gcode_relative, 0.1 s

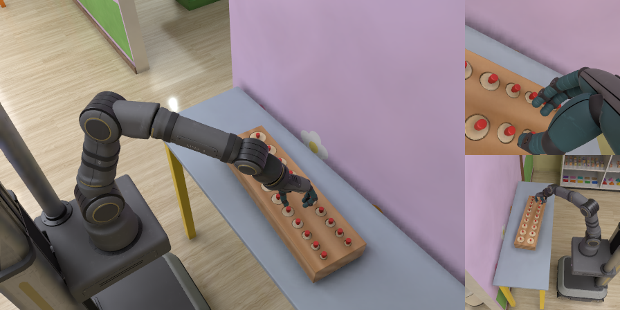R 454 -292 148, 1 -2 -100, 85 -53 2, 32, tips 13 17 105, 21 62 106, 5 61 105. Base. Camera 38 -693 939, 35 58 -74, 83 -55 -4

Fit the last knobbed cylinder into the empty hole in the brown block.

G91 G1 X-12.7 Y9.7 Z5.2 A0.1 B-0.1 C0.0 S32.6
